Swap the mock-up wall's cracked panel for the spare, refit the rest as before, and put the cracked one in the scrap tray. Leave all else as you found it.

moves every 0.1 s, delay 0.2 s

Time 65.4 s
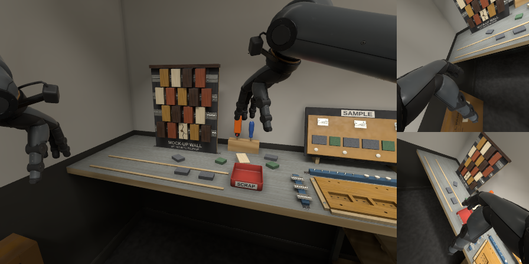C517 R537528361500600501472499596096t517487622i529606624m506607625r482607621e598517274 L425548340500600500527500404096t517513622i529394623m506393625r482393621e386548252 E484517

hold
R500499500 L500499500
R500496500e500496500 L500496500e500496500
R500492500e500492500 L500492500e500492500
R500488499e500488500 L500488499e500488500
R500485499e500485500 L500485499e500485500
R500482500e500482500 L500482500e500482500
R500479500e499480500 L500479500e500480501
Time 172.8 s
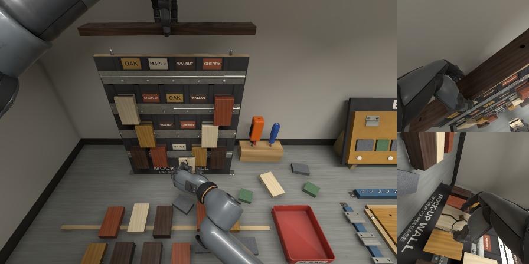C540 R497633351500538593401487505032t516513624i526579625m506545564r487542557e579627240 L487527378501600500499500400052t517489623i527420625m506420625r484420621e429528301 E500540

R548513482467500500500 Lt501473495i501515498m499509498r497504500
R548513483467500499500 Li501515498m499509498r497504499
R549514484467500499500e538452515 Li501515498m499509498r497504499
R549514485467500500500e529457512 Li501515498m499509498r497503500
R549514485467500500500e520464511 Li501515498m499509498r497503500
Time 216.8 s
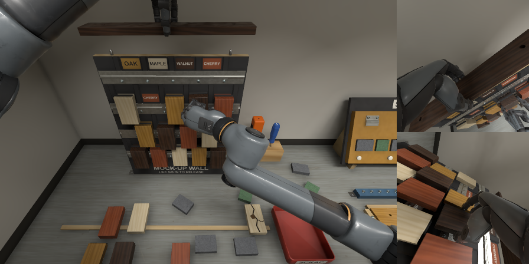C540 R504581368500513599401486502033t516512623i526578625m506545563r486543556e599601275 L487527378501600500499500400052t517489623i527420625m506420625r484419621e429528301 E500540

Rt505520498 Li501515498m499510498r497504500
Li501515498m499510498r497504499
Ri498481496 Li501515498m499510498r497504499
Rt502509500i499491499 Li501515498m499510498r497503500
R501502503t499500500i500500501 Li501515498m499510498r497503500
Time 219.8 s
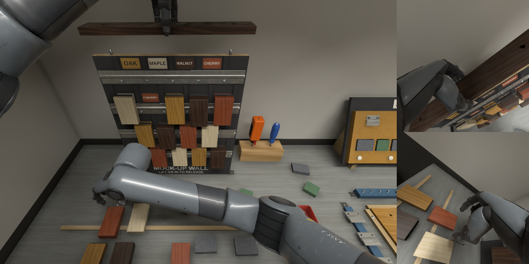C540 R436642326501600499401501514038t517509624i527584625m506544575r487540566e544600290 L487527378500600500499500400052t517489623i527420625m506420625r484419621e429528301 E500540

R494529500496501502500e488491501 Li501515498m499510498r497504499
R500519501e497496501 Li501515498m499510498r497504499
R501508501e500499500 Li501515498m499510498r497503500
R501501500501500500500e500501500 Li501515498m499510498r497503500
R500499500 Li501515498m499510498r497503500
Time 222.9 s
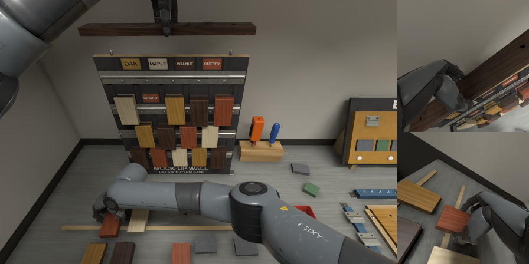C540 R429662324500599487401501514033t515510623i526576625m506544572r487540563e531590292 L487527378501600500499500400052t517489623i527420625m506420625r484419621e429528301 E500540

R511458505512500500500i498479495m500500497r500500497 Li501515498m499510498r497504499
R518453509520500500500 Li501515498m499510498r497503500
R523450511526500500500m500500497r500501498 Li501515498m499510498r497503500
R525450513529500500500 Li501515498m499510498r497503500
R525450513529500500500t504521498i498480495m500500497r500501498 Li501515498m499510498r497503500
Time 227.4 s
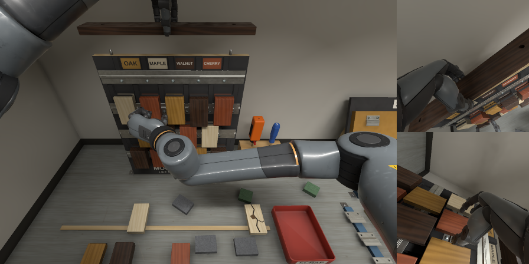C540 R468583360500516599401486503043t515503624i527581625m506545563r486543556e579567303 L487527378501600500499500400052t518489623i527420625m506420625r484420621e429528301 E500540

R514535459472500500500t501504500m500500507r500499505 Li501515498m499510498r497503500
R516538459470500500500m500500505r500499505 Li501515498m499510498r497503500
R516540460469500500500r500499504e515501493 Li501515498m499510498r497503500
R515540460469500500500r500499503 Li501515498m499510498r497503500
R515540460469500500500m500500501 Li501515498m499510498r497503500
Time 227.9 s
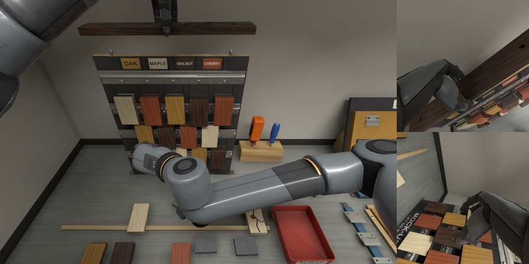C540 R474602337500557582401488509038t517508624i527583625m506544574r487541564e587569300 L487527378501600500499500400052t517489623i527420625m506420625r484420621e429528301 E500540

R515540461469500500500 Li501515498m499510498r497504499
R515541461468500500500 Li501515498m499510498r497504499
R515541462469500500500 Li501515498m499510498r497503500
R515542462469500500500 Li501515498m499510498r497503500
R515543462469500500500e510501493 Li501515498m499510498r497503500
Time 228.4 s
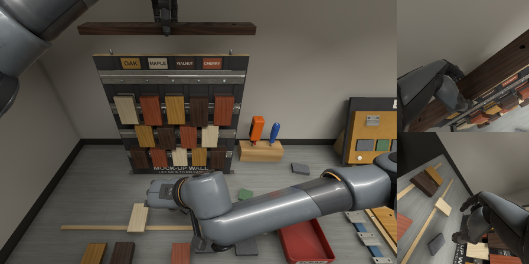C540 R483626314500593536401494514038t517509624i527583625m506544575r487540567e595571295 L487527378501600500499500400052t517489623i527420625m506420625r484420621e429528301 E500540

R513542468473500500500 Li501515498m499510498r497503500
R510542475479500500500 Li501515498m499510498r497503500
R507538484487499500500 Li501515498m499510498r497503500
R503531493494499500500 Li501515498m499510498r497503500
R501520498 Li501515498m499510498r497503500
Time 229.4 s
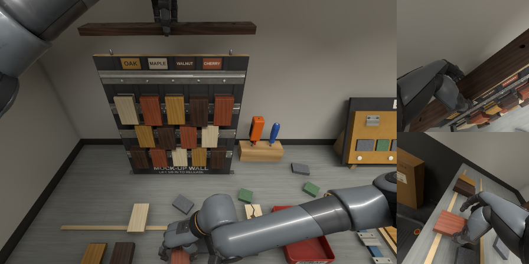C540 R490657294499599486401501514038t517509624i527583625m506544575r487540567e598579290 L487527378501600500499500400052t517489623i527420625m506420625r484420621e429528301 E500540

R500513499501500500500 Li501515498m499510498r497503500
R500517498 Li501515498m499510498r497503500
R501516499501500499500 Li501515498m499510498r497503500
R500511500 Li501515498m499510498r497503500
R500505500 Li501515498m499510498r497503500
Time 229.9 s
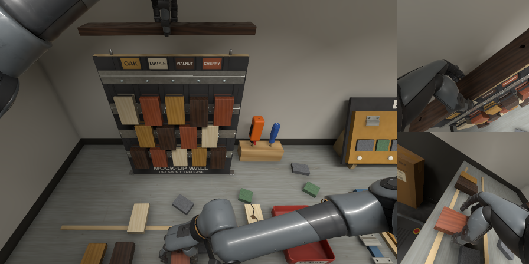C540 R490662294500599487401501514041t517507624i527586625m506544575r487540567e598582289 L487527378501600500499500400052t517489623i527420625m506420625r484420621e429528301 E500540

Li501515498m499510498r497503500
Li501515498m499510498r497503500
Li501515498m499510498r497503500
Rt500504500i500496500 Li501515498m499510498r497504499
Li501515498m499510498r497504499
Ri500496500 Li501515498m499510498r497503500
Rt500498500i500495500 Li501515498m499510498r497503500
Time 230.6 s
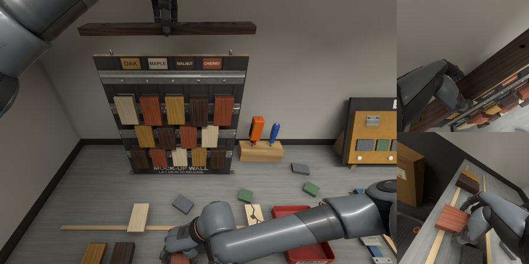C540 R490664294500599487401502514039t517509624i527584625m506544575r487540567e597584289 L487527378501600500499500400052t517489623i527420625m506420625r484420621e429528301 E500540

Li501515498m499510498r497503500
Ri499495500 Li501515498m499510498r497503500
Rt501505500i500496499 Li501515498m499510498r497503500
Rt501513499i499489498m500500497r500500497 Li501515498m499510498r497503500
Rt501521498i499483497 Li501515498m499510498r497503500
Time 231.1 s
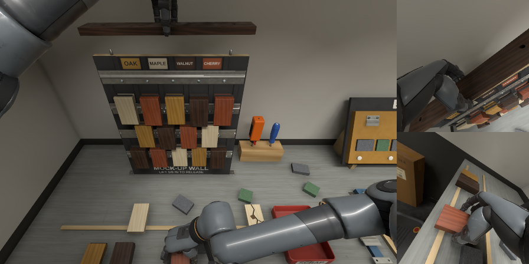C540 R490664294500599487401502514037t517508624i526578625m506544575r487540567e597584289 L487527378501600500499500400052t517489623i527420625m506420625r484420621e429528301 E500540

Ri499483497m500500497r500500497 Li501515498m499510498r497503500
R500493499t502521498i498480496m500500497r500500497 Li501515498m499510498r497503500
R500482499m500500497r500500497 Li501515498m499510498r497503500
R501471502502500501500m500500497r500500497 Li501515498m499510498r497503499
R502462504504499502500t504521497m500500497r500500497 Li501515498m499510498r497504499
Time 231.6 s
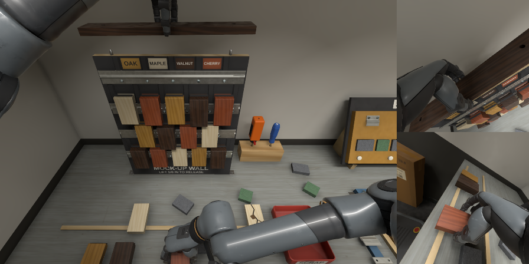C540 R490662294500599487401502514033t515511624i526577625m506544570r487540562e597584289 L487527378501600500499500400052t517489623i527420625m506420625r484419621e429528301 E500540

R506456510510499504500 Li501515498m499510498r497503500
R510451518517498507500m500500497r500501498 Li501515498m499510498r497503500
R512449523521498509500e528476483 Li501515498m499510498r497503500
R513448525523497510500e528479478 Li501515498m499510498r497503500
R513449528524497510500m500501498r500501499e526484475 Li501515498m499510498r497503500
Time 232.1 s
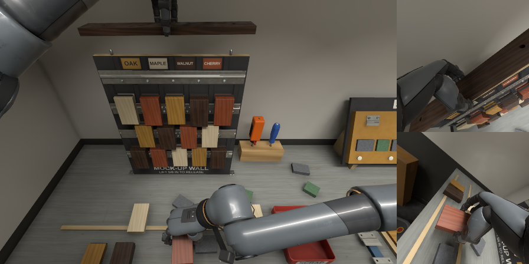C540 R493639301492599507401491511032t515511623i526577625m506544566r487541558e606574287 L487527378501600500499500400052t517489623i527420625m506420625r484420621e429528301 E500540

R511451531524498509500e522487477 Li501515498m499510498r497503500
R510451534524499508500e516488481 Li501515498m499510498r497503500
R509451537524500506500e511489486 Li501515498m499510498r497503500
R509451537524501504500 Li501515498m499510498r497503500
R510450535523502502500 Li501515498m499510498r497503500
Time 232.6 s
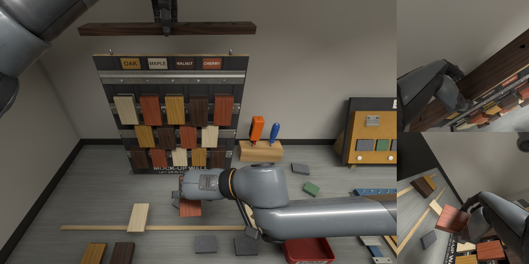C540 R499611319476584549404473499033t515511623i526577625m506545564r487542557e618564275 L487527378501600500499500400052t517489623i527420625m506420625r484419621e429528301 E500540

R511449531523504500500 Li501515498m499510498r497503500
R511447529523506498500 Li501515498m499510498r497503500
R511447526523507497500t504521497i498479495r500501499 Li501515498m499510498r497504499
R511447523522508496500 Li501515498m499510498r497504499
R512448520522509495500 Li501515498m499510498r497503500
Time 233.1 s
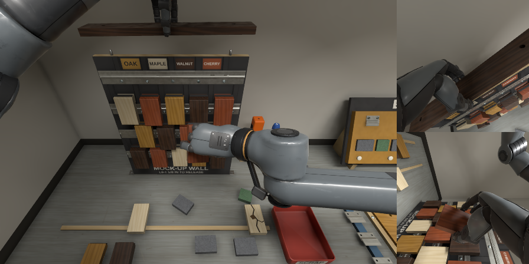C540 R505581338480555581403475493033t516511623i526577625m506545564r487542557e621559271 L487527378501600500499500400052t517489623i527420625m506420625r484420621e429528301 E500540

R513450517522509495500e500487501 Li501515498m499510498r497503500
R512456521520508495500 Li501515498m499510498r497503500
R510464529516507496500 Li501515498m499510498r497503500
R506478533510505498500 Li501515498m499510498r497503500
R503491530505502499500 Li501515498m499510498r497503500
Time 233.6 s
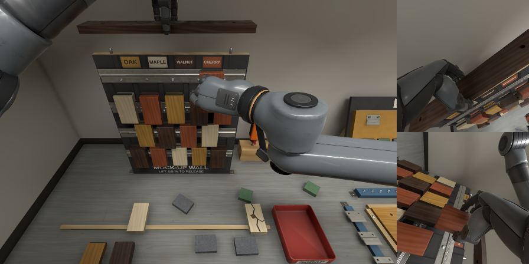C540 R512553351498521598401485501033t516511624i526577625m506545564r486543556e621551272 L487526378501600500499500400052t517489623i527420625m506420625r484420621e430528301 E500540

R501498524 Li501515498m499510498r497503500
R500500519 Li501515498m499510498r497503500
R500500515 Li501515498m499510498r497503500
R500499512 Li501515498m499510498r497503500
R500499511 Li501515498m499510498r497503499
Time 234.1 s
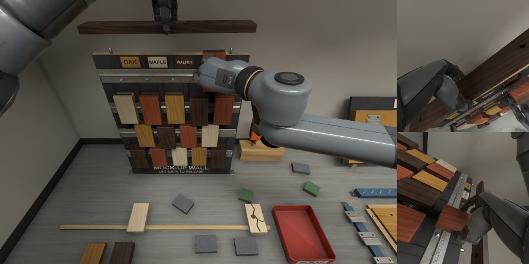C540 R514549365501515599401486503033t516511624i526577625m506545564r486543556e617553278 L487526378501600500499500400052t517489623i527420625m506420625r484419621e430528301 E500540

R500500509 Li501515498m499510498r497504499
R501502505 Li501515498m499510498r497503500
R502504504t504521498i498481496 Li501515498m499510498r497503500
R502508504 Li501515498m499510498r497503500
R502512504 Li501515498m499510498r497503500
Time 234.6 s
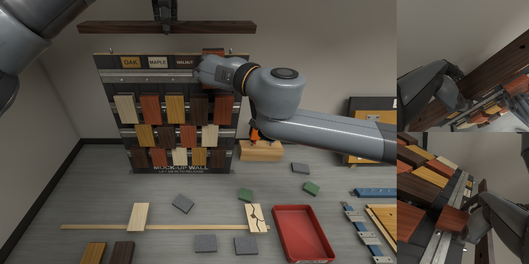C540 R513549370500514599401486502033t516511623i526576625m506545564r486543556e615554281 L487526378501600500499500400052t517489623i527420625m506420625r484420621e430528302 E500540

R501514504 Li501515498m499510498r497503500
R501514504 Li501515498m499510498r497503500
R501510504 Li501515498m499510498r497503500
Li501515498m499510498r497503500
R502503504 Li501515498m499510498r497503500
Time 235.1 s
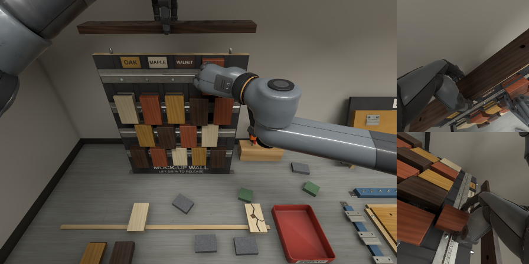C540 R513554369500514599401486502033t517511624i526576625m506545564r486543556e615558281 L487526378501600500499500400052t517489623i527420625m506420625r484419621e430528302 E500540

Li501515498m499510498r497503500
Li501515498m499510498r497503500
Rt501510500i499491499 Li501515498m499510498r497503500
R502502503t500499500i500500501 Li501515498m499510498r497503499
R501501503i500501500 Li501515498m499510498r497504499
R501500501t500498500i500501500 Li501515498m499510498r497503500
R501499498t500498500i500501499 Li501515498m499510498r497503500
R501498496t500497500i500503500 Lt501473495i501515498m499510498r497503500
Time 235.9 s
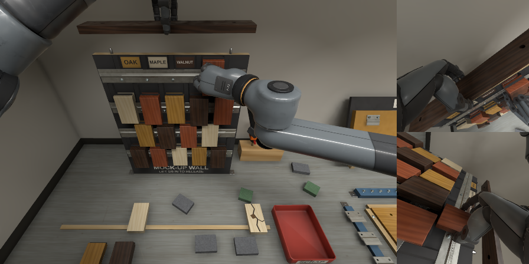C540 R514555370501515599401486503036t516509624i526579625m506545564r486543556e615559280 L487526378501600500499500400052t517489623i527420625m506420625r484420621e430528301 E500540

R500498489e504494495 Li501515498m499510498r497503500
R500499480t501500500i500502500m500500501r500500501 Li501515498m499510498r497503500
R497503472498501499500t500502500i500502500m500499505r500499505 Li501515498m499510498r497503500
R494508466495503498500t500502500m500500506 Li501515498m499510498r497503500
R485517469490506497500t500502500m500500506r500499505 Li501515498m499510498r497504500
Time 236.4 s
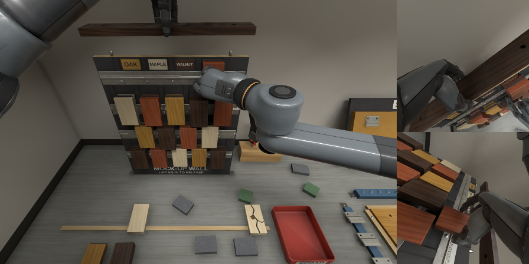C540 R514556365501514599401486503040t516506624i527582625m506545564r486543556e617558278 L487527378501600500499500400052t516489623i527420625m506420625r484419621e429528301 E500540

R474532477482510495500m500500506r500499505 Li501515498m499510497r497504500
R466542483476512493500r500499504 Li501515498m499510497r497504500
R463546485474513491500m500500503r500499503 Li501515498m499510498r497504499
R464546486474513491500r500499502e444500541 Li501515498m499510498r497504499
R466545486475512493500m500500501e444502533 Lt502473495i501515498m499510498r497503500
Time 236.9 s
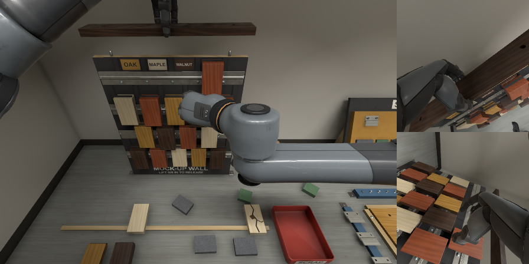C540 R504570351516538591402496519038t517509624i527583625m506544573r487541565e607556289 L487527378500600500499500400052t516489623i527420625m506420625r484419621e429528301 E500540

R467545486475510495500e449507524 Li501515498m499510498r497503500
R467545486475508498500 Li501515498m499510498r497503500
R467545487476506501500 Li501515498m499510498r497503500
R467546488476503504500 Li501515498m499510498r497503500
R468546488477501507500 Li501515498m499510498r497504500
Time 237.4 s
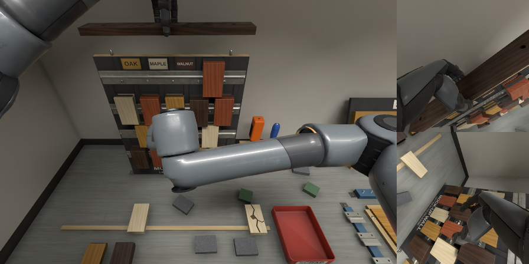C540 R486596343538572558408520534038t517509624i527583625m506544575r487540566e579559305 L487527378501600500499500400052t516489623i527420625m506420625r484419621e429528301 E500540

R469546488478499510500 Li501515498m499510498r497504500
R470546488479498513500 Lt503473495i501515498m499510498r497504500
R470546488479497515500 Li501515498m499510498r497504500
R470547488480496516500 Li501515498m499510498r497504499
R470548489480496517500 Li501515498m499510498r497503499
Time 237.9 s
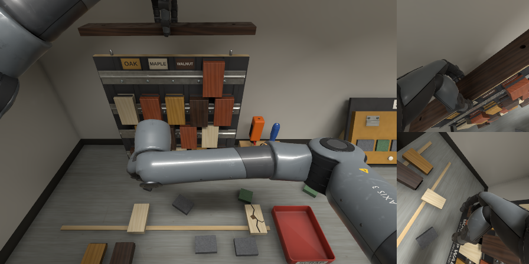C540 R468623335527594521406522526038t517509624i527583625m506544575r487540566e566574305 L487527378501600500499500400052t516489623i527420625m506420625r484419621e429528301 E500540

R475546491483497515500 Li501515498m499510498r497503500
R482544493488498511500e487523489 Li501515498m499510498r497503500
R490538496493499507500 Li501515498m499510498r497503500
R497530499 Li501515498m499510498r497503500
R500518500500500502500 Li501515498m499510498r497503500
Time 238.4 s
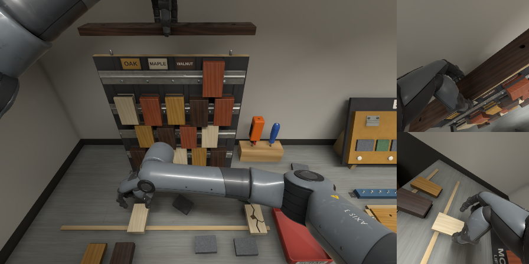C540 R452649328502599488401504516038t517509624i527583625m506544575r487540566e558590298 L487527378501600500499500400052t517489623i527420625m506420625r484420621e429528301 E500540

R500507500 Li501515498m499510498r497503500
Li501515498m499510498r497503500
Li501515498m499510498r497503500
Rt500499500i500501500 Lt502473495i501515498m499510498r497503500
R501505500t500498500i500503500 Li501515498m499510498r497503500
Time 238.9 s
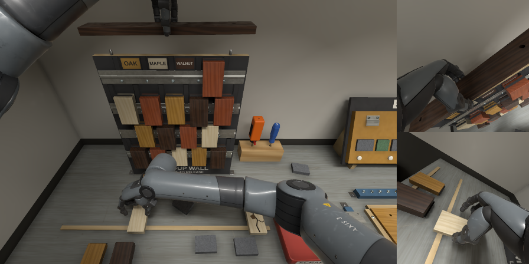C540 R451658328499599486401501515038t517509624i527583625m506544575r487540566e555594296 L487527378501600500499500400052t517489623i527420625m506420625r484420621e429528301 E500540

R502513499501499500500 Li501515498m499510498r497503500
R501517499 Li501515498m499510498r497503500
R500516500t500499500 Li501515498m499510498r497503499
R500510500501500500500 Li501515498m499510498r497503499
R500504499 Li501515498m499510498r497503500
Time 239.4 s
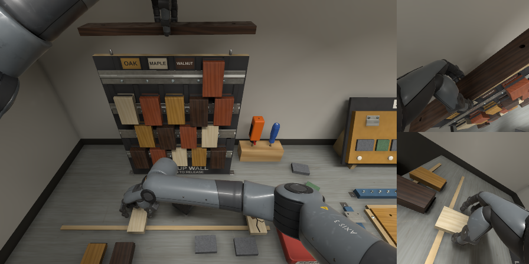C540 R451663328499599487401501514041t517507624i527586625m506544575r487540566e555595295 L487527378501600500499500400052t517489623i527420625m506420625r484420621e429528301 E500540

Li501515498m499510498r497503500
Li501515498m499510498r497503500
Rt500499500 Li501515498m499510498r497503500
Rt500504500i499495500 Lt501473495i501515498m499510498r497503500
Rt500504500 Li501515498m499510498r497503500
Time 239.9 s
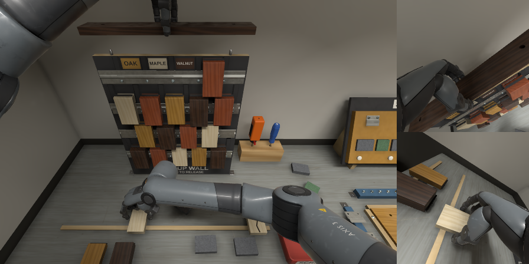C540 R451665328499599487401501514042t517506624i527586625m506544575r487540566e554596294 L487527378501600500499500400052t517489623i527420625m506420625r484420621e429528301 E500540

Li501515498m499510498r497503500
Rt500503500i499495500 Li501515498m499510498r497503500
R500500500i499495500 Li501515498m499510498r497503500
Rt500498500i500499500 Lt502473495i501515498m499510498r497504500
Rt501506500i500493499m500500499r500500499 Li501515498m499510498r497504500
Rt501514499i499486498m500500497r500500497 Li501515498m499510498r497504499
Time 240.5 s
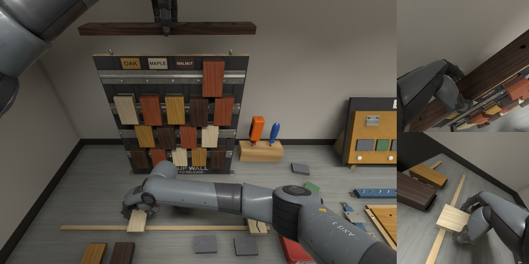C540 R451665328499599487401501515035t517510624i526579625m506544575r487540566e554596294 L487527378501600500499500400052t516489623i527420625m506420625r484419621e429528301 E500540

Rt501520498i498481496 Li501515498m499510498r497504499
Rm500500497r500500497 Li501515498m499510498r497503500
R500492500t502521497i498480495m500500497r500500497 Li501515498m499510498r497503500
R500481500t503521497i498480496m500500497r500500497 Li501515498m499510498r497503500
R502470500502500502500t504521497m500500497r500500497 Li501515498m499510498r497503500
R504462501505499503500 Li501515498m499510498r497503500
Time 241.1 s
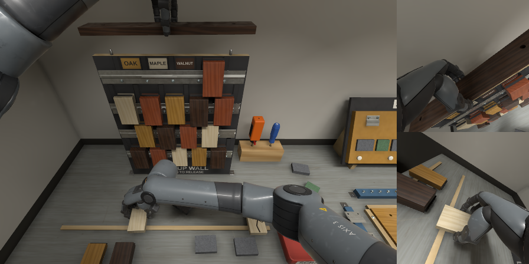C540 R451663328499599488401501514032t514511623i526577625m506544570r487540562e554596295 L487527378501600500499500400052t516489623i527420625m506420625r484419621e429528301 E500540

R508453504511498507500m500500497r500501497e528489506 Lt503473495i501515498m499510498r497503500
R512447507519497512500e540491502 Li501515498m499510498r497504500
R515444508524496515500t504520498m500500497 Li501515498m499510498r497504500
R517442508526496517500r500501499 Li501515498m499510498r497503500
R517441509527496516500 Li501515498m499510498r497503499
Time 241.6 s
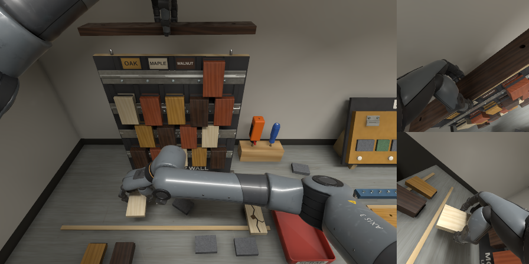C540 R455639331486598510402485509032t515512623i526577625m506544566r487541558e568591297 L487527378501600500499500400052t517489623i527420625m506420625r484420621e429528301 E500540

R516443510527497513500m500501499r500501499 Li501515498m499510498r497503499
R515443511527499510500 Li501515498m499510498r497503500
R514443512526502507500 Li501515498m499510498r497503500
R514443512526504504500 Li501515498m499510498r497503500
R514444511525506500500 Li501515498m499510498r497503500
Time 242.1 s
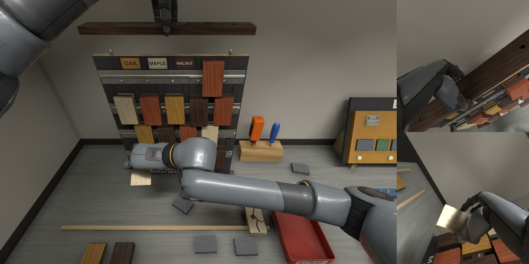C540 R463606338463575554408462490033t515511624i526577625m506545564r486542557e586592291 L487527378501600500499500400052t517489623i527420625m506420625r484420621e429528301 E500540

R513444511524509497500 Li501515498m499510498r497503500
R512443512524512494500 Li501515498m499510498r497503500
R511443512523514492500 Li501515498m499510498r497503500
R511444511523515491500 Li501515498m499510498r497503500
R510449517521514492500 Lt502473495i501515498m499510498r497503500
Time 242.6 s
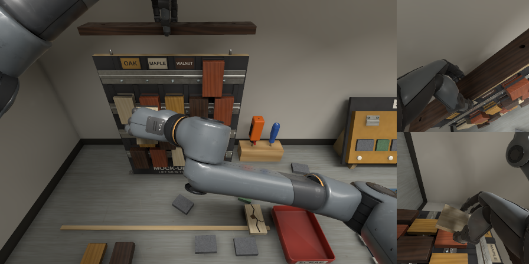C540 R471574346477544587405472489033t516511624i526577625m506545564r486542556e587590292 L487527378501600500499500400052t517489623i527420625m506420625r484420621e429528301 E500540

R509456527518512493500 Li501515498m499510498r497503500
R506471532512508495500 Li501515498m499510498r497503500
R503487530505504498500t504521497r500501500 Li501515498m499510498r497503500
R501497525 Li501515498m499510498r497503500
R500499519 Li501515498m499510498r497503499
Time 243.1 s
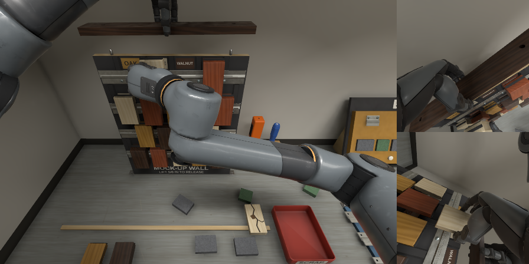C540 R476550360501516599401486503033t516511624i526577625m506545564r486542556e581578300 L487527378501600500499500400052t517489623i527420625m506420625r484420621e429528301 E500540

R500499515501500500500 Li501515498m499510498r497504499
R500500513 Li501515498m499510498r497503500
R501500511 Li501515498m499510498r497503500
R501499508 Li501515498m499510498r497503500
R502501505 Li501515498m499510498r497503500
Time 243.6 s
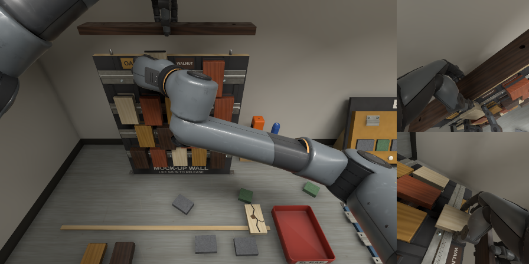C540 R477550370501515599401486504033t516511624i526577625m506545564r486543556e580577301 L487527378501600500499500400052t517489623i527420625m506420625r484420621e429528301 E500540

R502504504 Li501515498m499510498r497503500
R501509504 Li501515498m499510498r497503500
R501513504 Li501515498m499510498r497503500
R501515504 Li501515498m499510498r497503500
R501514504 Li501515498m499510498r497503500
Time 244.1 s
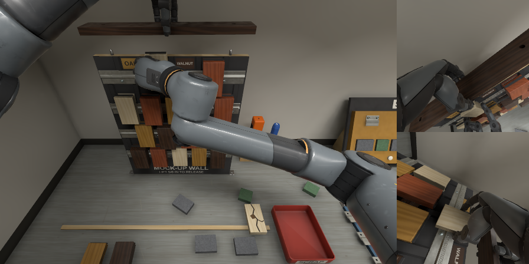C540 R477552371501515599401486503033t516511623i526577625m506545564r486543556e580577301 L487526378501600500499500400052t517489623i527420625m506420625r484420621e429528302 E500540

R501511504 Li501515498m499510498r497503500
Lt501473495i501515498m499510498r497503500
Li501515498m499510498r497503500
Li501515498m499510498r497503499
Rt504520498i498481496 Li501515498m499510498r497504499
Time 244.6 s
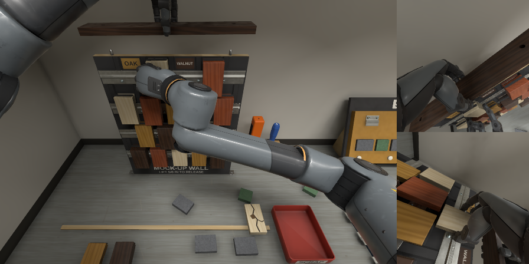C540 R477556371501515599401485503033t516512623i526577625m506545564r486543556e580581300 L487526378501600500499500400052t517489623i527420625m506420625r484419621e429528302 E500540

Rt502509500i499491499 Li501515498m499510498r497503500
R501503503t500499500i500500501 Li501515498m499510498r497503500
R501502503i500501500 Lt502473495i501515498m499510498r497503500
R501501502t500499500i500502500 Li501515498m499510498r497503500
R501501501t500499500i500502500 Li501515498m499510498r497503500
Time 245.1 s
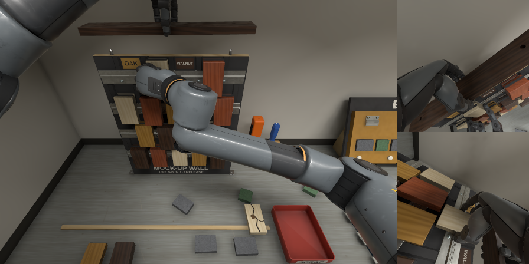C540 R477556371501515599401485503035t516510624i526578625m506545564r486543556e580581300 L487526378501600500499500400052t516489623i527420625m506420625r484419621e429528301 E500540

R501501500t500497500i500503500 Li501515498m499510498r497503500
R501500492i500504500 Li501515498m499510498r497504500
R500500482 Li501515498m499510498r497504500
R499502471498500500500t501501500i500503500m500499504r500499503 Li501515498m499510498r497504500
R498506464496500500500t501502500i500501500m500499507r500499505e502502498 Li501515498m499510498r497504499
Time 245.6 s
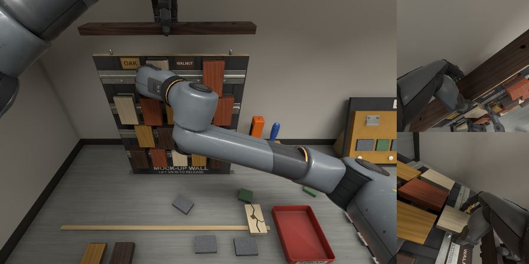C540 R477556368501515599401486503040t515507623i527582625m506545564r486543556e580580299 L487527378501600500499500400052t516489623i527420625m506420625r484419621e429528301 E500540

R494516462491500500500m500499507r500499505 Li501515498m499510498r497504499
R489530463484500500500m500500506r500499505 Lt503473495i501515498m499510498r497503500
R486539466479500500500m500500504r500499505 Li501515498m499510498r497503500
R484543467477500500500m500500503r500499504 Li501515498m499510498r497503500
R483543467476500500500 Li501515498m499510498r497503500
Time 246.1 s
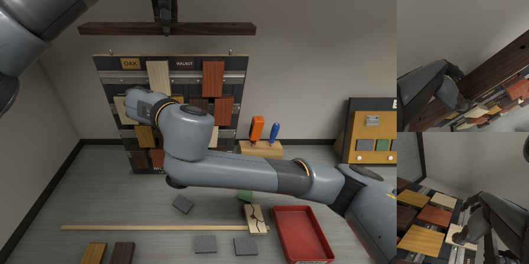C540 R473567349501533594401486506039t516508623i527584625m506544572r487541563e580584298 L487527378501600500499500400052t517489623i527420625m506420625r484419621e429528301 E500540

R484544467476500500500r500499501 Li501515498m499510498r497503500
R484544467476500500500 Li501515498m499510498r497503500
R484544468476500500500 Li501515498m499510498r497503500
R484544469476499500500 Li501515498m499510498r497503500
R484545470476499500500 Li501515498m499510498r497503500
